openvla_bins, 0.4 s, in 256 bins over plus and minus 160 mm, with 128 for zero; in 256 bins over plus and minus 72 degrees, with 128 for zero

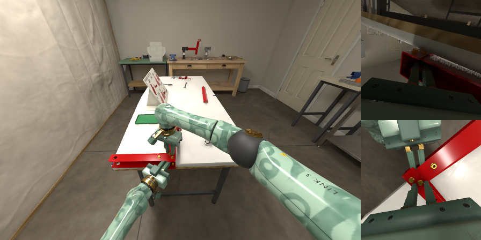R -48 148 575, 3 83 56, -90 -22 38, 18. L -56 190 583, 49 -50 71, -87 -25 43, 10. Base. Head 0 35. Camera 532, 0 -82 -57

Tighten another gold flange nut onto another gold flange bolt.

127 128 128 127 111 117 39 128 128 128 128 128 128 0 128 128 128 128 128
